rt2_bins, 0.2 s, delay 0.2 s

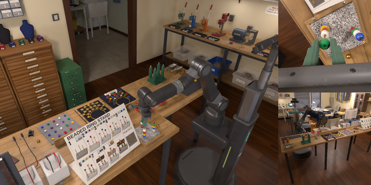R 245 572 154, 0 0 -100, 92 -39 0, 21. Base. Camera -469 1263 1065, 61 -55 -56, -66 -75 1

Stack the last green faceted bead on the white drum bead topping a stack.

0 128 128 121 128 128 128 220 128 128 128
